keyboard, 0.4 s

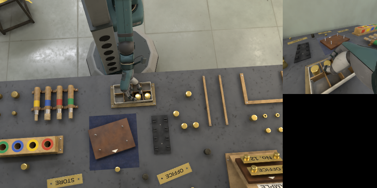R -11 1164 319, 54 72 -44, -63 0 -77, 15, tips 15 27 124, 15 68 125, 7 45 64. Base. Camera 1207, 1 96 27, 100 -1 0

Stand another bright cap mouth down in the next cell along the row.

> d34 r26 s18 q4 j1 middle 0 -1 5
